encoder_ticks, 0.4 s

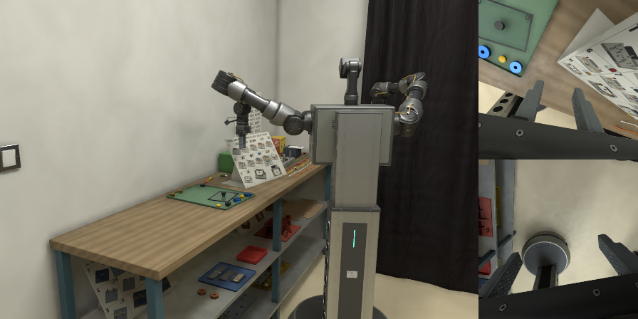R joints 123 28 -123 90 -74 29 148, 568 -274 256, 0 0 -100, 0 -100 0, 110. L joints 12 120 -13 132 -70 22 27, 285 519 240, 0 0 -100, 98 -21 0, 42. Torso joints 762. Base. Camera -1832 389 612, 98 7 -20, 7 -100 0
3450,2364,652,3075,1205,2378,3733,110,2188,3413,1897,3552,1255,2298,2358,42,762,0,0,2048

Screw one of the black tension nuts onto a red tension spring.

3449,2363,652,3074,1204,2378,3733,110,2390,3400,1513,3482,1313,2188,2402,42,762,0,0,2048
